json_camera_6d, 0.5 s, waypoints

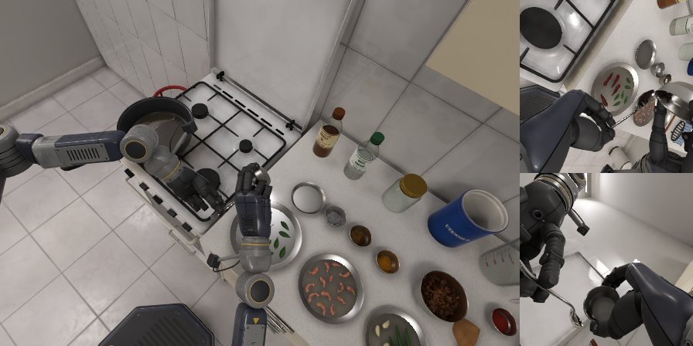R -7 15 664, 25 -66 71, -30 -75 -59, 56, tips 15 8 125, 24 79 125, 6 78 125, -10 42 56, -22 41 51. L -96 88 690, 68 72 -17, -11 -13 -99, 0, tips 15 -39 124, 23 -53 125, 6 -51 126, -10 -43 56, -22 -42 51. Camera 815, 8 -49 -87
{"right": {"position": [-0.007, 0.015, 0.664], "rotation": [-0.921, 0.062, 0.385, -0.298, -0.747, -0.594], "gripper": 0.056, "thumb": [0.015, 0.008, 0.125], "index": [0.024, 0.079, 0.125], "middle": [0.006, 0.078, 0.125], "ring": [-0.010, 0.042, 0.056], "little": [-0.022, 0.041, 0.051]}, "left": {"position": [-0.096, 0.088, 0.690], "rotation": [0.728, -0.685, 0.014, -0.106, -0.132, -0.986], "gripper": 0.000, "thumb": [0.015, -0.039, 0.124], "index": [0.023, -0.053, 0.125], "middle": [0.006, -0.051, 0.126], "ring": [-0.010, -0.043, 0.056], "little": [-0.022, -0.042, 0.051]}}

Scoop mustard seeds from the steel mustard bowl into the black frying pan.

{"right": {"position": [-0.009, 0.015, 0.664], "rotation": [-0.904, 0.067, 0.422, -0.336, -0.723, -0.604], "gripper": 0.041, "thumb": [0.016, 0.033, 0.122], "index": [0.022, 0.066, 0.123], "middle": [0.005, 0.065, 0.122], "ring": [-0.010, 0.042, 0.056], "little": [-0.021, 0.041, 0.051]}, "left": {"position": [-0.096, 0.088, 0.690], "rotation": [0.728, -0.685, 0.013, -0.106, -0.132, -0.986], "gripper": 0.000, "thumb": [0.014, -0.047, 0.121], "index": [0.022, -0.049, 0.124], "middle": [0.006, -0.047, 0.123], "ring": [-0.011, -0.043, 0.055], "little": [-0.022, -0.041, 0.051]}}
